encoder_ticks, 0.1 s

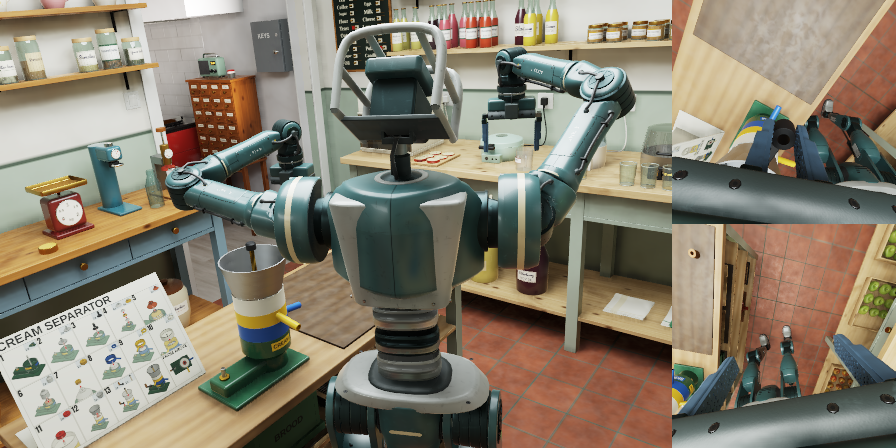R joints 138 32 -119 80 -52 98 -140, 474 -202 511, 0 0 -100, 0 -100 0, 110. L joints 122 76 -103 115 -75 103 -147, 367 351 385, 1 -1 -100, -13 -99 0, 24. Torso joints 496. Base. Camera -999 -184 870, 89 28 -35, 26 -96 -10
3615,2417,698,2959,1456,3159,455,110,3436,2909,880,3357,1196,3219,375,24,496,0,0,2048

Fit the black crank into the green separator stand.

3615,2417,698,2958,1457,3160,454,110,3436,2907,880,3356,1196,3220,376,14,496,-4,2,2049
